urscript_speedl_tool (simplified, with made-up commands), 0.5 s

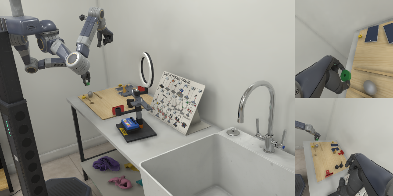R -288 336 1767, -16 98 6, 34 0 94, 23, tips 16 20 107, 17 74 107, 6 43 74, -10 40 66, -22 39 59. L -537 718 2307, 0 100 0, -33 0 -94, 18, tips 15 -24 124, 16 -69 125, 6 -45 62, -10 -43 56, -22 -42 51. Base. Camera 828, -3 36 93, 100 8 0

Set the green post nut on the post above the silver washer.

right: speedl(in_tool([0.006, 0.004, -0.001, 0.00, 0.00, 0.00]), a=5)
right: rq_move(194)
right: set_thumb([0.000, 0.000, 0.000])
right: set_index([0.000, 0.000, 0.000])
right: set_middle([0.000, 0.000, 0.000])
right: set_ring([0.000, 0.000, 0.000])
right: set_little([0.000, 0.000, 0.000])
left: speedl(in_tool([-0.004, -0.003, 0.001, 0.00, 0.00, 0.00]), a=5)
left: rq_move(248)
left: set_thumb([0.000, 0.000, 0.000])
left: set_index([0.000, 0.000, 0.000])
left: set_middle([0.000, 0.000, 0.000])
left: set_ring([0.000, 0.000, 0.000])
left: set_little([0.000, 0.000, 0.000])
set_base([-0.010, -0.036, -0.023])
